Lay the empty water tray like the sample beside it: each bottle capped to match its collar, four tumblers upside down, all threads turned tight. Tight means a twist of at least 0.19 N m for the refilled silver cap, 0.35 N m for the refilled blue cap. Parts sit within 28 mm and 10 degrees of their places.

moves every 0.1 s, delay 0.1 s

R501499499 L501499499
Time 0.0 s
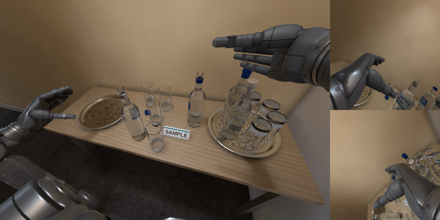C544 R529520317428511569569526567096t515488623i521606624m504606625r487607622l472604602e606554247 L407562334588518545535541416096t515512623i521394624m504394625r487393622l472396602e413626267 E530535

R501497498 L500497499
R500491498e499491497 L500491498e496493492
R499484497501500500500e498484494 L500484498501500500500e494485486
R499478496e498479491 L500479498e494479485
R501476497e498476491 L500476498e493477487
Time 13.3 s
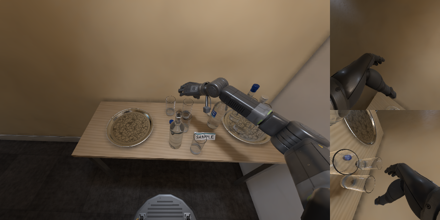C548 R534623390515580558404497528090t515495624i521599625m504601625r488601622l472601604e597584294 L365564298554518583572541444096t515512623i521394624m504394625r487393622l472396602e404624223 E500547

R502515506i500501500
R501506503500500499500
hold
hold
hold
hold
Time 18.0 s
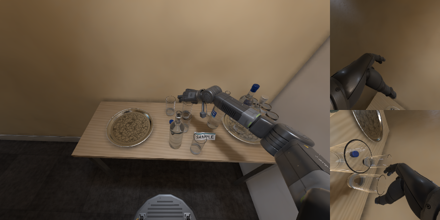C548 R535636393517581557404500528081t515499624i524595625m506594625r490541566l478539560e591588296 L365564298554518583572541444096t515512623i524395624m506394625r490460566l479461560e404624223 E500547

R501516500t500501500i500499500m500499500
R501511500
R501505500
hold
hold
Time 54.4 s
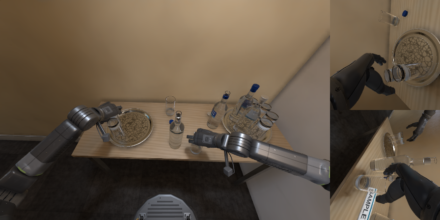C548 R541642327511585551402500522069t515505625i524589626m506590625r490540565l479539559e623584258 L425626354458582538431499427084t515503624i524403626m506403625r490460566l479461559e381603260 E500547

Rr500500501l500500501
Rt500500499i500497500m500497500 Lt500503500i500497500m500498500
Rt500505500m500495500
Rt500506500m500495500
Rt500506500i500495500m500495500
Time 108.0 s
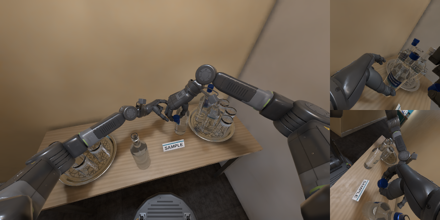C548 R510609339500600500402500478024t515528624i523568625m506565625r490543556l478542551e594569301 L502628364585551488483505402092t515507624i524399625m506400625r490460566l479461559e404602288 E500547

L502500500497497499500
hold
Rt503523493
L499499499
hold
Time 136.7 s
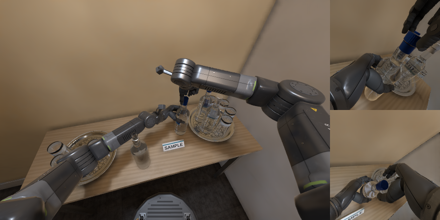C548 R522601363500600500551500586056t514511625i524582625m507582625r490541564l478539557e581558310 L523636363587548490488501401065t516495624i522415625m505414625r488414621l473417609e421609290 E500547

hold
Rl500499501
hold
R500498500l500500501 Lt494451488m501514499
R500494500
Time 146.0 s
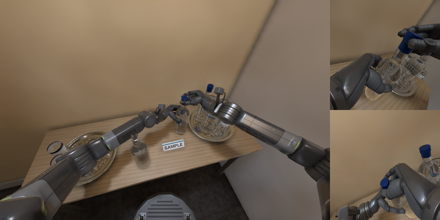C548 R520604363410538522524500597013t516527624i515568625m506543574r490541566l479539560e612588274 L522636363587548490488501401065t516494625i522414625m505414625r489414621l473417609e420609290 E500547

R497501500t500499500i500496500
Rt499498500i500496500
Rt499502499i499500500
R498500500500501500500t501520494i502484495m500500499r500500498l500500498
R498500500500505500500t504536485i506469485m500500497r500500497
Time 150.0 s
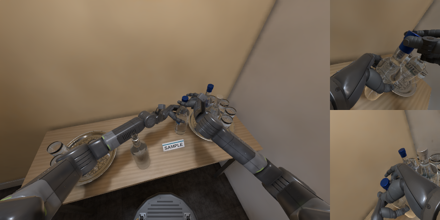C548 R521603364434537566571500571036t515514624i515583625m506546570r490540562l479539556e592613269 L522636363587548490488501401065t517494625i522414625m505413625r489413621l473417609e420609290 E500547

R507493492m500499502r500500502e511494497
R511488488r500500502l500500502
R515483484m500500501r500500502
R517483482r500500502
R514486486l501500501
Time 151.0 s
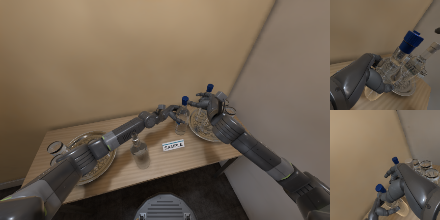C548 R530594354435538566571500571034t515513624i515580625m506544574r490540566l479539559e603607264 L523636363587548490488501401065t517494625i522414625m505414625r489414621l473417609e420609290 E500547

Rt500498500i500502500 Lt497462494i498520498m500511499r500506500
R499499501500499498500 Lt498487500i499507500m500504500r500502500
R498498502499497495500 Lt500501500i500499500m500499500r500499500l500499500
R497496502498495491500 Lt500501500r500498500l500498500
R497495502498494487500e508483514 Lt499501500i500498500m500498500r500497500l500497500
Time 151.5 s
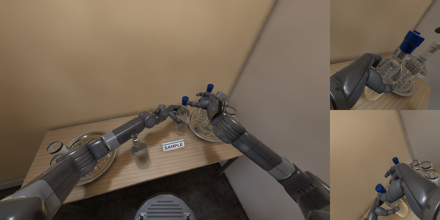C548 R530594354434540564569498572036t515512624i515582625m506544574r490540566l479539559e604606265 L523636363587548490488501401068t518497625i522414625m506413625r489414621l473417609e420609290 E500547

R496495501499493484500e509480515 Lt499501500i500498500m500497500r500497500l500497500
R496494501498492484500e507481515 Lt499504500i500494500m500494500r500495500l500494499
R496494501498492484500e504483515 L495495499t498509499i499490500m499490500r500490500l500488497
R496494501498492484500 L490492500t498509499i499490500m499489500r499490500l500488496
R495494500498492483500 L481486501t498505500m499493500r499493500
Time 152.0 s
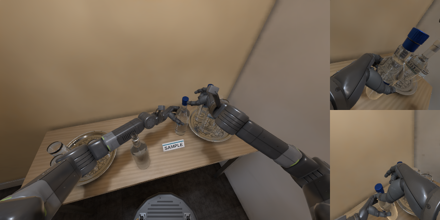C548 R529593354440559554557484581036t515512624i515582625m506544574r490540566l479539559e607597272 L521638362587549490488500401081t517502624i522406626m505406626r489406621l472408608e420609289 E500547

R495494500498492483500 L473481502l500496498
R494494500498492484500 L468478502
R495494501498492484500 L466477502501501500500t500499500l500499500
R495494501498492484500 L463477500505503502500
R495494500498492484500 L460476499509506504500
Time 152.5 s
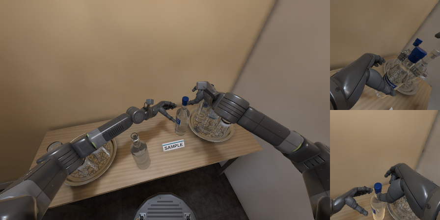C548 R528591355454578543537473589036t515512624i515582625m506544574r490540566l479539559e607589280 L508629364587549490488501401092t515507624i522400625m504399626r488400621l472399604e408604289 E500547

R495495500498492484500 L458477497512508505500
R495496501498492484500e495483515 L456477496514509506500
R495497501498492484500 L456479496515509506500
R495497501498492484500 L455481498515510507500
R495499502498492484500 L455488500515510507500
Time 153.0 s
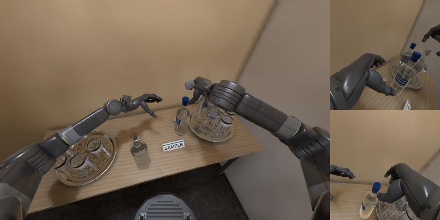C548 R526590356474590534514469594036t515511624i515582625m506544574r490540566l479539559e605581288 L485617364580559491474521406092t515507624i522400625m504399626r488400621l473401605e392596283 E500547

R496500503499492484500 L455492503516510507500
R496502503499492484500 L458495503515510506500
R496502503498492483500 L460496504514509506500
R495501503498493484500 L470498502511506505500
R495502503498493484500 L481498501507504503500
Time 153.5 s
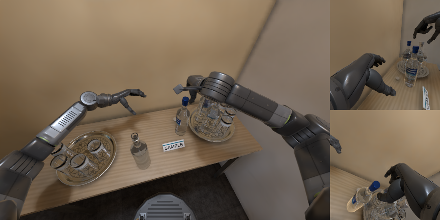C548 R525591357498596529490471595036t515511624i515582625m506544574r490540566l479539559e600576295 L461614366571570495455541421092t515507624i522400625m504399626r488400621l473401605e387596278 E500547

R496502503498492484500 L492498500
R497502503498492484500 L499498500501501501500
R496502503498492484500
R496503502498492484500e487487511 L501499499
R496502503499492484500
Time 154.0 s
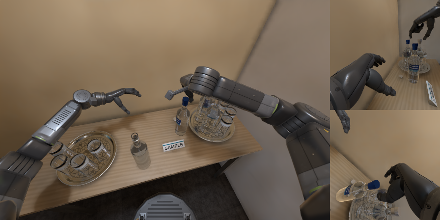C548 R523592359523594526469482593036t515511624i515582625m506544574r490540566l479539559e593570302 L456613366569572497451545425092t515507624i522400625m504399626r488400621l473401605e386596277 E500547

R496502503499492485500
R496503502498493485500
R496503502498493486500 L501499499
R498501501499494489500
R500500500499497493500
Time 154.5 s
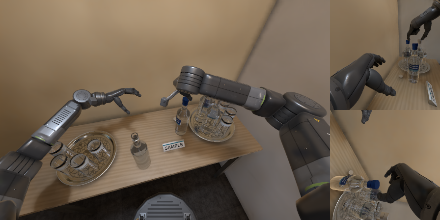C548 R521594361545585528453496588036t515511624i515582625m506544574r490540566l479539559e587565306 L456613366569572497451545425092t515507624i522400625m504399626r488400621l473401605e386595277 E500547

R500500499500499497500
hold
hold
hold
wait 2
R503499498
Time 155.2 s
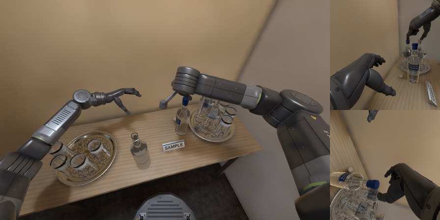C548 R521594362550582529450500587036t515511624i515582625m506544574r490540566l479539559e585564307 L456613366569572497451544425092t515507624i522400625m504399626r488400621l473401605e386595277 E500547

hold
hold
R501499499
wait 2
Rt500498501i501503501m500500503
Rt500491501i503511501m499503520
Rt500483500i505517500m499520540
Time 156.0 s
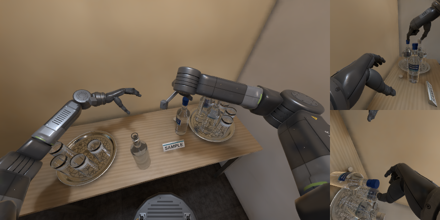C548 R522594362550582529450500587039t515510625i516584626m506544576r490540566l479539559e585564307 L456613366569572497451544425092t515507624i522400625m504399626r488400621l473401605e386595277 E500547

Rt500480498i506516499m500553545
Ri506511499m501553529
Ri504507499m501541510
Rm501519500
hold
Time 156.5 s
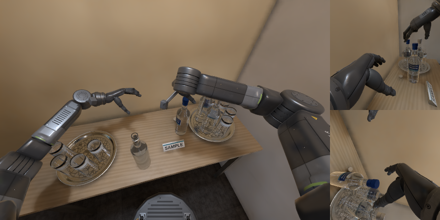C548 R522594362550582529451500587096t515489623i524605625m506602626r490540566l479539559e585564307 L456613366569572497451545425092t515507624i522400625m504399626r488400621l473401605e386595277 E500547

hold
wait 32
R501500499t500502501i500499500m500499500
R501503499t500511501i500494501m500493500
R501508499t500516501i500489501m500488500
R501514498i500492499m500488500
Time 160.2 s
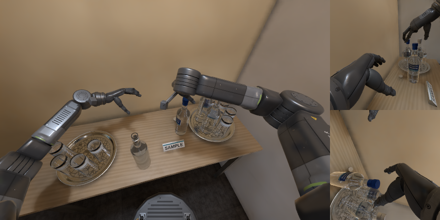C548 R522595362550582529450500587090t515495624i524599627m506602625r490540566l479539559e586565307 L456613366569572497451544425092t515507624i522400625m504399626r488400621l473401605e386595277 E500547

R501518498t500511500i500495498m500488500
R501519498t500512500i500493499m500488500
R502518498t500508500i500489500m500488500
R502514498t500506500i500487500m500488500e502504498
R501510498t500503500i500490500m500495500
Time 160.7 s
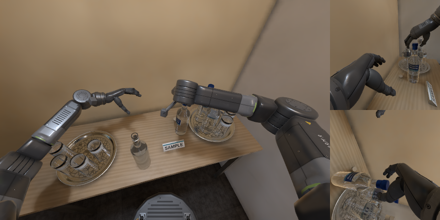C548 R522605361550582529450500587055t515513624i524584625m506583625r490540566l479539559e586570305 L456613366569572497451544425092t515507624i522400625m504399626r488400621l473401605e386595277 E500547

R501505499t500503500i500495500m500496500
Rt500503500i500497500m500498500
Rt501507499i500496499m500495499r500500499
Rt500501500i500499500m500499500r499500500
Rt501506500i500497500m500497500
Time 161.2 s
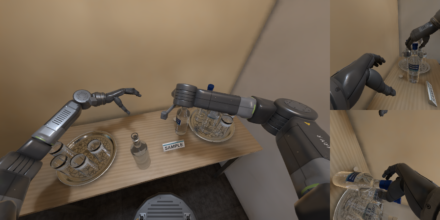C548 R522607361550582529450500587041t515519624i523575625m506575625r490540565l479539559e586570305 L456613366569572497451544425092t515507624i522400625m504399626r488400621l473401605e386596277 E500547

Rt500500501i500499501m500499501r500500501
Rt500504500i500496500m500496500
Rt500504500i500495500m500495500
Rt500505500i500495500m500495500
Rt500504500i500495500m500495500
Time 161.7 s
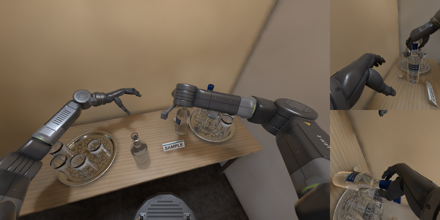C548 R522607361550582529450500587032t515523624i523570625m506570625r490540566l479539559e586570305 L456613366569572497451544425092t515507624i522400625m504399626r488400621l473401605e386596277 E500547

Rt500504500i500495500m500495500
Rt500504500i500495500m500495500
Rt500505500i500495500m500495500
Rt500503499i500498499m500498499
Rt501515496i499493498m500493497r500500498l500500499
Rt502527490i498488496m499488494r500500497l500500497
R501498499t503532487i498485495m499485493
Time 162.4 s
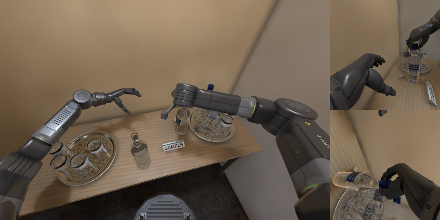C548 R522607361550582529451500587022t515528624i524564625m506565625r490540566l479539559e586570305 L456613366569572497451545425092t515507624i522400625m504399626r488400621l473401605e386596277 E500547

R500494499r500500497l501500497
R500488499500499500500i498484494m500484493r500500497
R500477498r500500497l501501498
R500467495501497500500m499484493r500500497l500500498
R499464487501493500500
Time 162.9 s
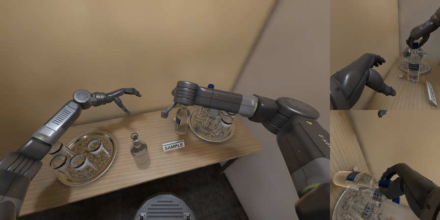C548 R522604360550582528450501586019t517530624i525564625m507565625r490540561l479539555e586569305 L456613366569572497451544425092t515507624i522400625m504399626r488400621l473401605e386595277 E500547

R500469483501490500500r500501497l500500498
R501479485500491500500
R501487489500494500500
R500492494500497500500t500530487r499501498l500501499
hold
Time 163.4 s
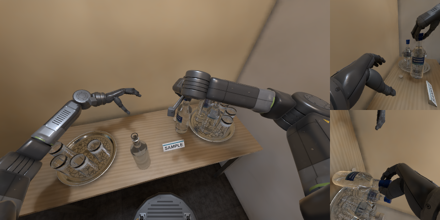C548 R522593355545582535438500579019t518530624i525564625m506564625r491541558l479540552e591564304 L456613366569572497451544425092t515507624i522400625m504399626r488400621l473401605e386595277 E500547

hold
Rr500502499l500501499
hold
hold
Rt499530488 B500500502
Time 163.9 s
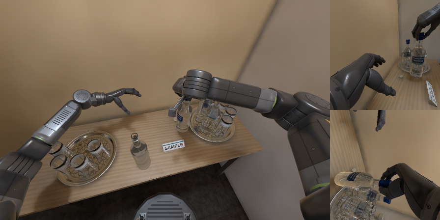C548 R522592355545582536438500578019t518530624i525564625m506564625r490543556l478541551e592564303 L456613366569572497451544425092t515507624i522400625m504399626r488400621l473401605e386595277 E500547

R500496498 B500501509
B500504522
B500506536
B500508548
B499509558
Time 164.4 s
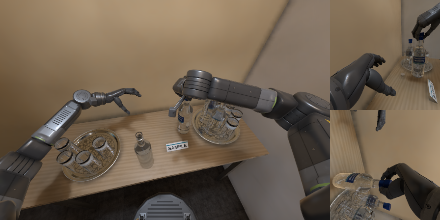C548 R522592355545582536438500578019t516530624i525563625m506564626r490543556l478541551e591564303 L455613366569572497451544425092t515507624i522400625m504399626r488400621l473401605e385595277 E500547

B499510565
B499512571
B499512573
B499512572
B499511571
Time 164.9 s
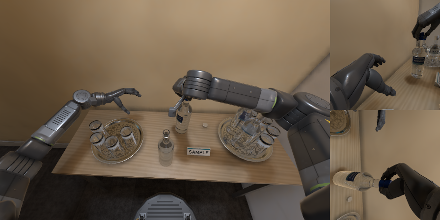C548 R522592354545582536438500578019t516530624i525563625m506564626r490543556l478541551e592564303 L456613366569572497451544425092t515507624i522400625m504399626r488400621l473401605e386595277 E500547

B499510565
B499509556
B500507546
B500505534
B500503521
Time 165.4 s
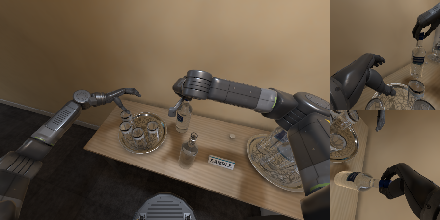C548 R522592355545582536438500578019t516530624i525563625m506564625r490543556l478541551e592564303 L456613366569572497451545425092t515507624i522400625m504399626r488400621l473401605e387595277 E500547

hold
hold
hold
hold
R499496498
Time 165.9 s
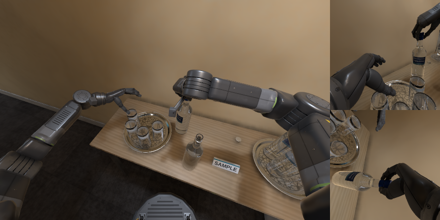C548 R522592355545582536438500578019t516530624i525563625m506564626r490543556l478541551e592564303 L456613366569572497451544425092t515507624i522400625m504399626r488400621l473401605e386595277 E500547

hold
hold
hold
hold
hold
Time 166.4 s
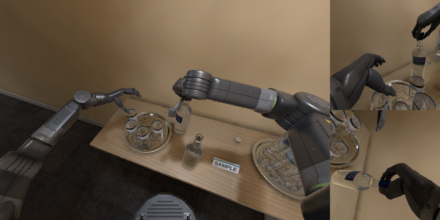C548 R522592355545582536438500578019t516530624i525563625m506564626r490543556l478541551e592564303 L456613366569572497451544425092t515507624i522400625m504399626r488400621l473401605e386595277 E500547

R500496498
hold
hold
hold
hold
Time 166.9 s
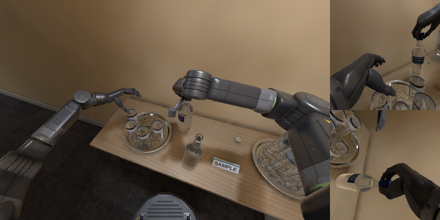C548 R522592355545582536438500578019t516530624i525563625m506564625r490543556l478541551e591564303 L456613366569572497451544425092t515507624i522400625m504399626r488400621l473401605e386595277 E500547

hold
hold
hold
hold
hold
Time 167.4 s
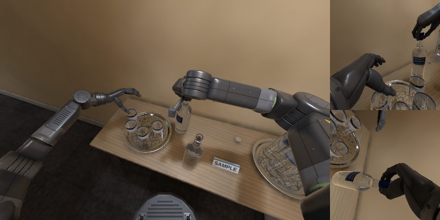C548 R521592354545582536438500578019t516530624i525563625m506564626r490543556l478541551e592564304 L456613366569572497451544425092t515507624i522400625m504399626r488400621l473401605e386595277 E500547

hold
R496495501500497500500
R491494505500494500500
R484492512500490500500
R478491517500486501500
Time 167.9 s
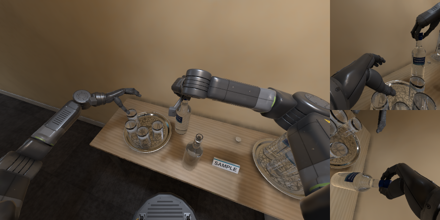C548 R520592356543582537434501575019t516530624i525563625m506564626r490543556l478541551e591564304 L456613366569572497451544425092t515507624i522400625m504399626r488400621l473401605e386595277 E500547

R474491520500484501500
R474491520500483501500
R474493516500482501500
R474497510501482501500
R473502503500482501500
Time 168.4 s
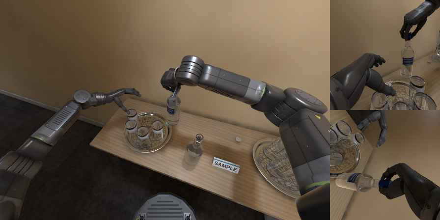C548 R506590367530583547415501553019t516530624i525563625m506564625r490543556l478541551e585563307 L456613366569572497451544425092t515507624i522400625m504399626r488400621l473401605e386595277 E500547

R473505498500482501500
R474506496500483501500e491503503
R476508496500484501500e491503503
R481513496500487501500e491507502
R488519496500491500500e494511500
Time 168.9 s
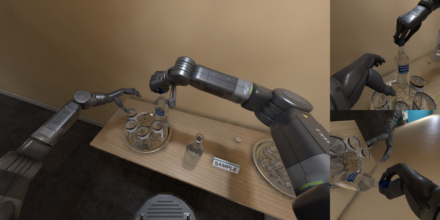C548 R491595369513583554403500524019t516530624i525563625m506564625r490543556l478541551e580565309 L456613366569572497451544425092t515507624i522400625m504399626r488400621l473401605e386595277 E500547

R495519497500495500500e496511499
R499515497t499530488m500484492e499509498
R501508498e499505499
R501502498e501502499
R501498497
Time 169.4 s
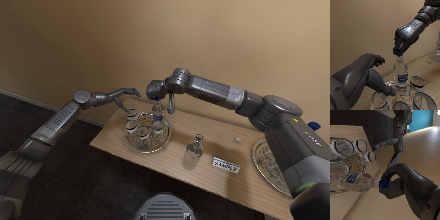C548 R488606368508584554401500515019t516529624i525563625m507564625r490543556l478541551e578570308 L456613366569572497451544425092t515507624i522400625m504399626r488400621l473401605e386595277 E500547

hold
hold
hold
R501500499t500516495i498493498m499492497
Rt501500500i500500501m500499500
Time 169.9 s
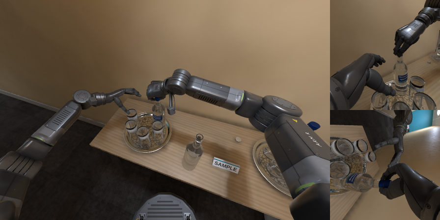C548 R488606368508584554401500515019t515529624i525562625m508564625r490543556l478541551e578570308 L456613366569572497451544425092t515507624i522400625m504399626r488400621l473401605e386596277 E500547

Rt500499500i500501500m500501500
Rt500499500i500502500m500502500
Rt500500499i500503500m500503500
Rt500499499i500503500m500503500
Rt500494499i500509500m500508500r500498504l500500502
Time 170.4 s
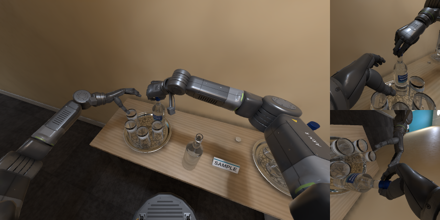C548 R488606369508583555401500515026t516525625i525564625m507566625r490543556l478541551e578571308 L456613366569572497451544425092t515507624i522400625m504399626r488400621l473401605e386596277 E500547

Rt499488499i500514500m500512499r500499504l500499503
R501499499t499485500i499515500m499513500r500498507l501498506
Rt500491500i499509500
Rt500497500r500500503l500500503
Rr500500502l500500502
